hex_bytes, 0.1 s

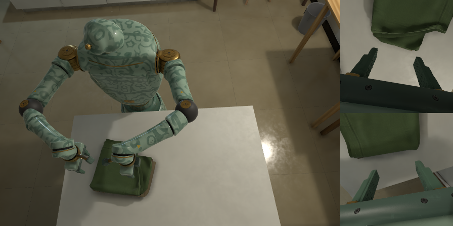R -426 1004 260, 1 100 -1, -10 -1 -100, 71. L -204 1002 238, 0 100 -1, 9 1 100, 71. Base. Camera 1246, -4 89 45, 100 4 0

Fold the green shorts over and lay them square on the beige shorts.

7CA76578F7F37E57FE5457CD8A179181C7F6801527800800800
